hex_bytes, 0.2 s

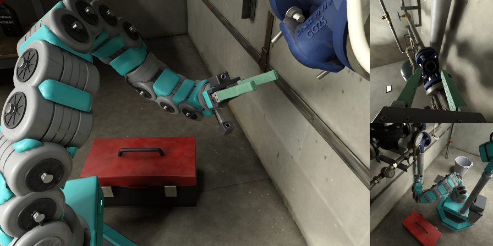R 126 272 458, 47 -60 -65, 81 -1 59, 48. Camera 926, -3 62 78, 100 4 0

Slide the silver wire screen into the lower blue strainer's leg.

8207FD75A80080080066E
